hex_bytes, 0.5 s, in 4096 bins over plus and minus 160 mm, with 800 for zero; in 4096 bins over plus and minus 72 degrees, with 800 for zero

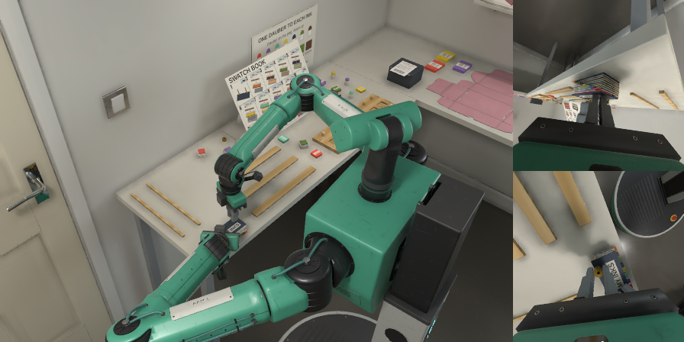R -80 1194 1082, 1 100 0, 53 -1 -85, 17. L -104 1202 1011, 7 61 79, -100 1 9, 4. Base. Camera 2055, 0 68 74, 100 0 0

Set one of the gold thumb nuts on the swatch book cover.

7EF7F97D9800800800EAA802806805800800800F03800800800
